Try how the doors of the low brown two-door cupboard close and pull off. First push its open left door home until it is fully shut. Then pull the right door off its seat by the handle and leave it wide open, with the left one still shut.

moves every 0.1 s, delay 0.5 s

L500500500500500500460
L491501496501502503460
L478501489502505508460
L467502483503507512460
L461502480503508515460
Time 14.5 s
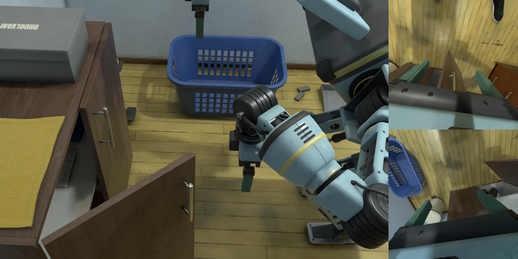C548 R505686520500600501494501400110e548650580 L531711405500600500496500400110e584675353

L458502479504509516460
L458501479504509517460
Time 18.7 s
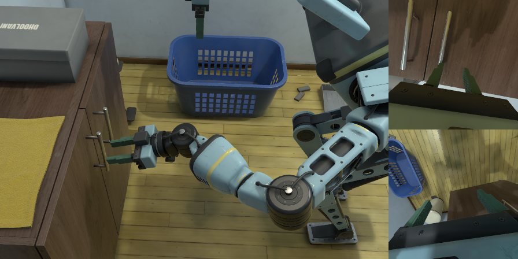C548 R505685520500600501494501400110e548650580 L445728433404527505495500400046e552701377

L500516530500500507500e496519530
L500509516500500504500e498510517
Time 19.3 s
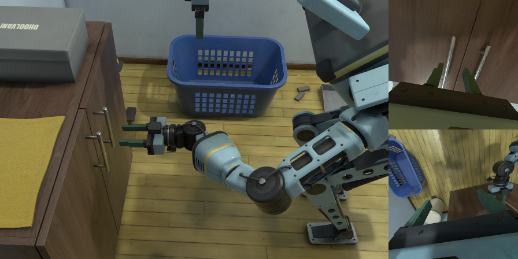C548 R505686520500600501494501400110e548650580 L446744462400503506494500400046e546723400

L490497500
L482496501
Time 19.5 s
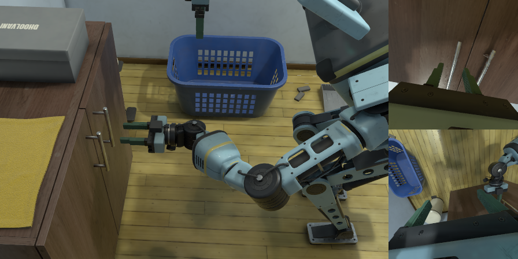C548 R505686520500600501494501400110e548650580 L446744464400502505495500400046e546724402

L478496502
L478498501
L481499501
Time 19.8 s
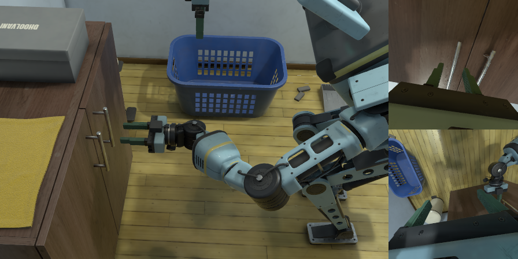C548 R505686520500600501494501400110e548650580 L446744464400502506494500400046e546724402

L484500501e493495513
L491500501
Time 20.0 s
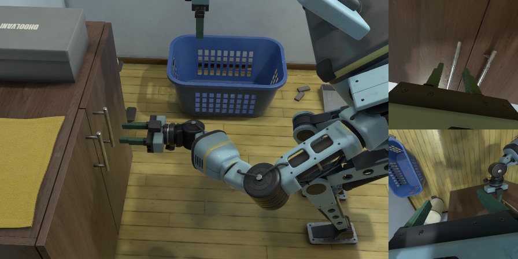C548 R505686520500600501494501400110e548650580 L444744464400502506494500400046e546724403

L497500500
hold
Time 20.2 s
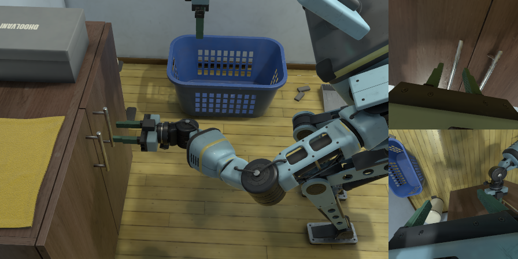C548 R505686520500600501494501400110e548650580 L438743464400502505495500400046e543723408

L500500499500499500460
L500500500500499500460
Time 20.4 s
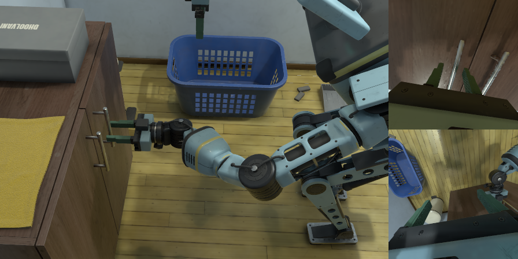C548 R505686520500600501494501400110e548650580 L435743464400502506494500400046e543723409

L500500500500500500460
L500500500500500500468
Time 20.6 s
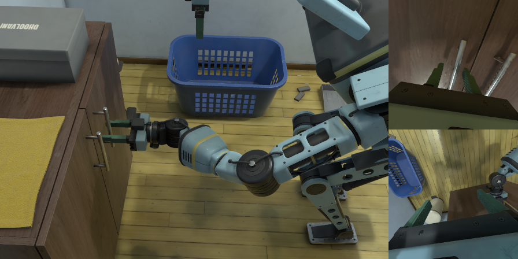C548 R505686520500600501494501400110e548650580 L433743465400502506494500400046e542721411

hold
hold
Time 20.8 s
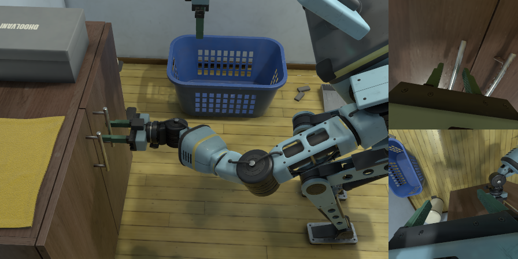C548 R505686520500600501494501400110e548650580 L433743464400502505495500400046e542721411

hold
hold
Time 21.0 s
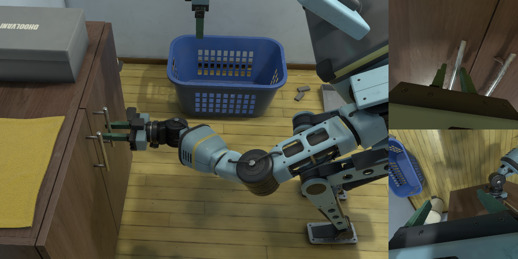C548 R505686520500600501494501400110e548650580 L433743464400502505495500400018e542722411

L508500503500502500500
L518500503500503500500
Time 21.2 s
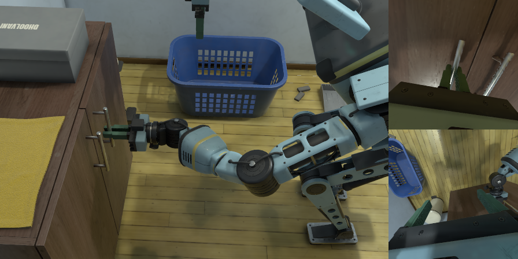C548 R505686520500600501494501400110e548650580 L433743464400502504496500400012e542722411

L529500505501504500500
L537500507501505500500e510503475
L544500512501506500500e512503475
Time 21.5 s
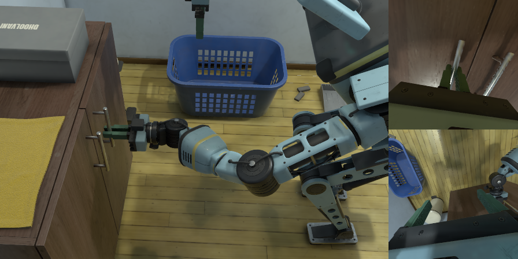C548 R505686520500600501494501400110e548650580 L433743464400502504496500400012e542722411

L549500516501507501500e513506478
L552500520501507501500e513507483
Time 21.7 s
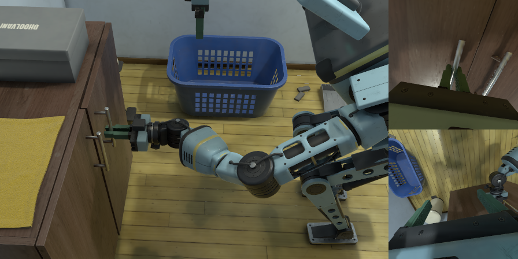C548 R505686520500600501494501400110e548650580 L435743464400502505495499400012e542722410

L551500524501508500500e511507488
L549500528501508500500e509508494
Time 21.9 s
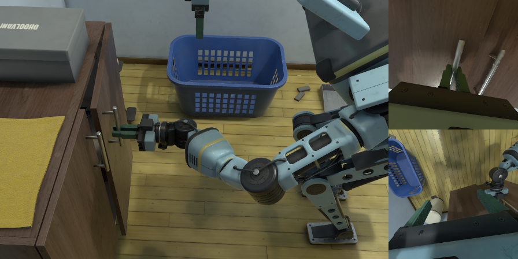C548 R505686520500600501494501400110e548650580 L441743465400502508492499400012e544723406

L547500531501507500500e506510501
L545500535501507500500e504511507
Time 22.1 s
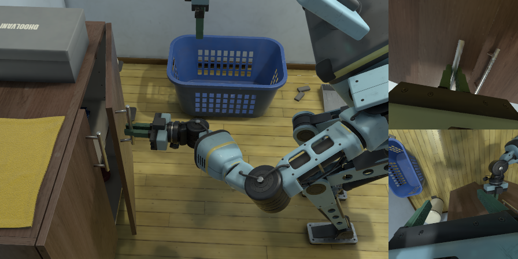C548 R505686520500600501494501400110e548650580 L451743467401502511489499401012e546723400

L543500538501508500500e502512512
L541500541501508500500e500513517
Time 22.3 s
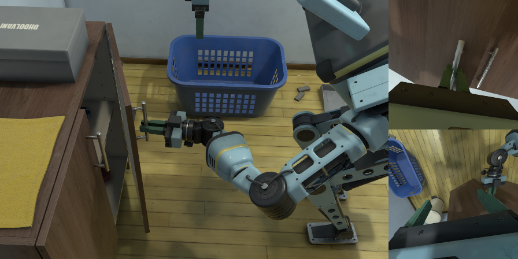C548 R505685520500600501494501400110e548650580 L463743471401502516484499401012e549725396

L538500543501508500500e499513522
L535500546501508500500e498513528
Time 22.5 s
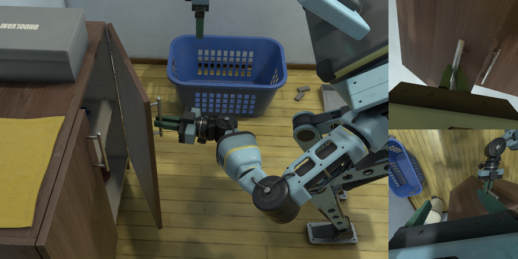C548 R505686520500600501494501400110e548650580 L473743477402502520480499402012e551726394

L533500548501507500500e497513533
L529500550501507500500e497512536
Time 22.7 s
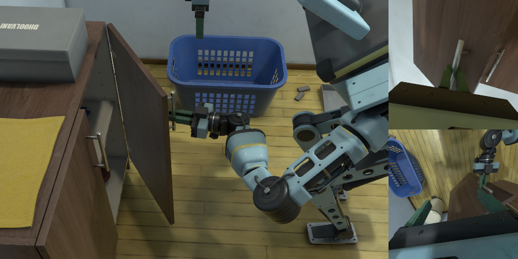C548 R505685520500600501494501400110e548650580 L485743486403502526474499403012e552730397

L526500549501507500500e498511538
L520500543501506500500e499508534
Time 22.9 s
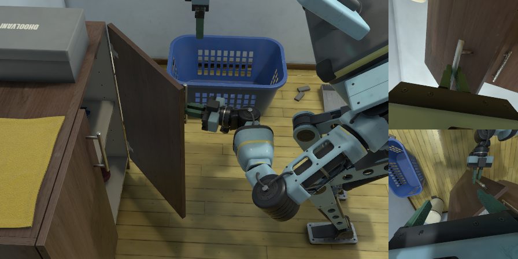C548 R505686520500600501494501400110e548650580 L492743492405502530470500405012e552732399

L516500538501505500500e500505529
L511500530501504500500e500503523
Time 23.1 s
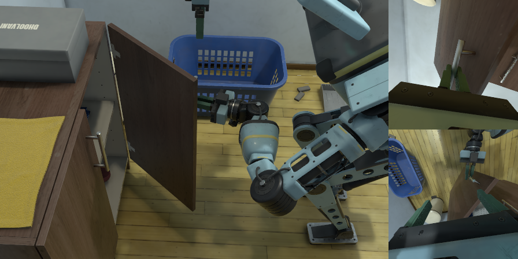C548 R505685520500600501494501400110e548650580 L499743501406502534466500406012e552734405

L508500524501504500500e500501518
L505500514
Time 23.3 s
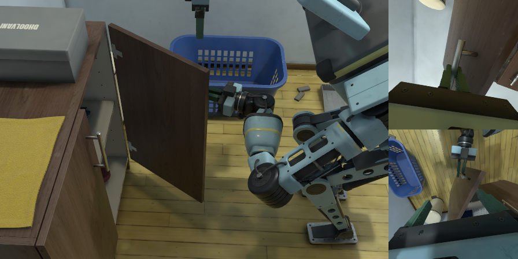C548 R505686520500600501494501400110e548650580 L507743514408502539461500408012e551738416

hold
hold
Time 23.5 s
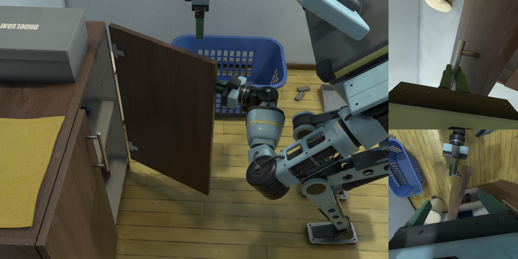C548 R505686520500600501494501400110e548650580 L509743520409502541459500409012e551739420

hold
L500500500500501500517
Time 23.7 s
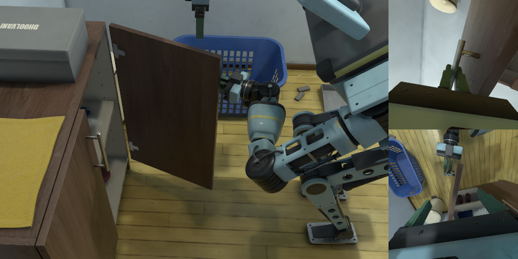C548 R505686520500600501494501400110e548650580 L512743528410502544456499410012e551740428

hold
hold
